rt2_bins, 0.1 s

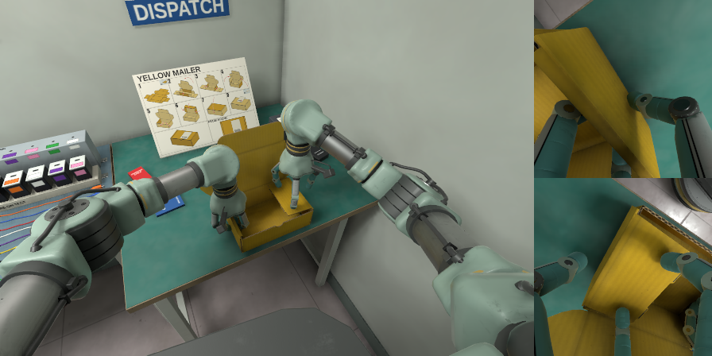R 561 -254 892, 0 0 -100, -14 99 0, 85, tips 0 -50 146, 44 27 146, -43 24 147. L 547 -68 822, 0 -3 -100, -16 99 -3, 4, tips 0 13 144, 5 -7 141, -5 -7 141. Base. Head -18 44. Camera 105 -27 1430, 68 -22 -70, -31 -95 0

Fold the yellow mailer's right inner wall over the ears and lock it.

0 128 129 126 128 128 128 123 128 133 128 124 126 128 132 126 128 128 128 128 128 128 128 239 128 128 128 128 128 128 128 128 128 128 128 128 128 128
